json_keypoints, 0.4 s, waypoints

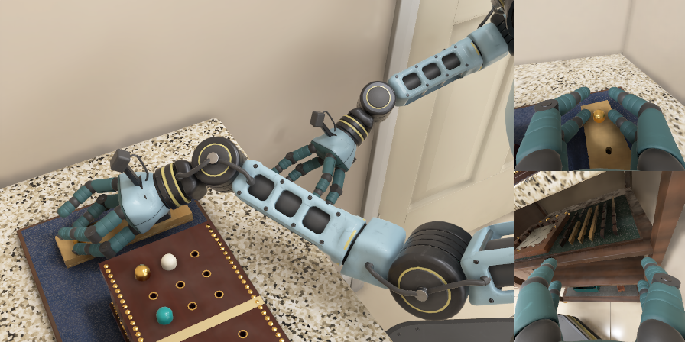R 393 -212 686, 68 57 -46, 49 -82 -30, 112, tips 19 -66 131, 19 66 131, -19 66 131, -19 -66 131. L 729 13 856, 92 16 -36, 17 -99 0, 24, tips 19 20 131, 19 -20 131, -19 -20 131, -19 21 131. Base. Camera 509 622 1545, -3 -72 -69, -100 4 1
{"right": {"points": [311.6, -280.5, 740.4, 361.3, -157.8, 705.4, 425.7, -265.7, 666.3], "thumb": [18.6, -65.8, 131.2], "index": [18.6, 65.7, 131.2], "middle": [-18.6, 65.7, 131.2], "ring": [-18.6, -65.7, 131.2]}, "left": {"points": [618.4, -5.8, 899.1, 732.4, -8.1, 856.0, 725.0, 34.9, 856.2], "thumb": [18.6, 19.7, 131.3], "index": [18.6, -20.1, 131.0], "middle": [-18.6, -20.5, 131.4], "ring": [-18.6, 20.7, 131.0]}, "base": [0.0, 0.0, 0.000]}

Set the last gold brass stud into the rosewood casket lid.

{"right": {"points": [311.6, -280.4, 740.2, 361.3, -157.7, 705.2, 425.8, -265.7, 666.2]}, "left": {"points": [618.0, -5.1, 899.3, 730.7, 0.6, 856.0, 726.0, 27.7, 856.1], "thumb": [18.6, 10.3, 131.3], "index": [18.6, -12.2, 131.0], "middle": [-18.6, -11.6, 131.4], "ring": [-18.6, 14.1, 131.0]}, "base": [0.1, 0.0, 0.000]}
